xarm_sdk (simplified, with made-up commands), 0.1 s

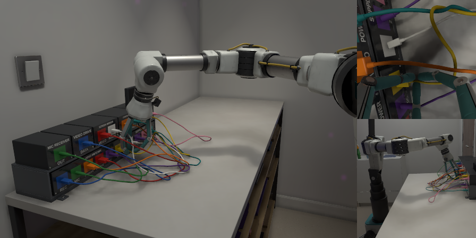R 708 -247 45, 36 -13 -92, -66 67 -35, 6, tips 0 -9 200, 9 5 200, -8 5 200. Base. Camera 199 548 393, 37 -89 -25, -93 -38 -1
arm.set_servo_cartesian([708.1, -246.8, 45.1, -159.2, 8.9, -132.0])
arm.set_gripper_position(31)
arm.move_thumb(0.0, -9.4, 199.7)
arm.move_index(8.6, 4.6, 199.5)
arm.move_middle(-8.4, 4.9, 199.8)
base.move(0.0, 0.0, 0.0)

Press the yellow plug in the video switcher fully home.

arm.set_servo_cartesian([710.9, -247.1, 44.7, -159.2, 8.9, -131.9])
arm.set_gripper_position(0)
arm.move_thumb(0.0, -9.2, 199.6)
arm.move_index(3.6, 2.6, 199.5)
arm.move_middle(-3.9, 2.0, 199.6)
